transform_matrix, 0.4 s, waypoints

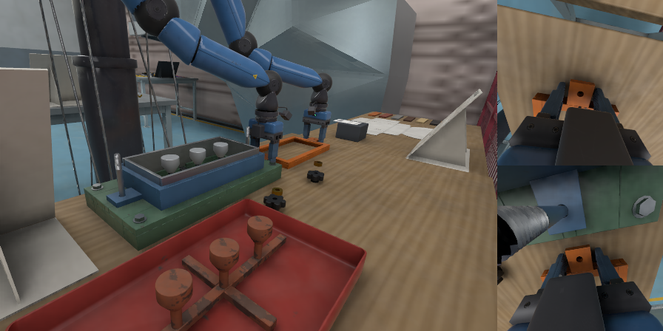R 374 185 14, 0 0 -100, -100 9 0, 56. L 405 519 14, 0 0 -100, 100 -9 0, 56. Base. Camera 754 -464 279, -52 78 -36, 82 57 5
right matrix: -0.090 -0.996 0.003 0.374 -0.996 0.090 -0.003 0.185 0.003 -0.003 -1.000 0.014; gripper: 0.056
left matrix: 0.089 0.996 -0.002 0.405 0.996 -0.089 -0.001 0.519 -0.001 -0.002 -1.000 0.014; gripper: 0.056
base: 0.000 0.000 0.000

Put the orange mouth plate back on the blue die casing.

right matrix: -0.090 -0.996 0.003 0.374 -0.996 0.090 -0.002 0.184 0.002 -0.003 -1.000 0.014; gripper: 0.016
left matrix: 0.089 0.996 -0.001 0.405 0.996 -0.089 0.000 0.519 0.000 -0.001 -1.000 0.014; gripper: 0.016
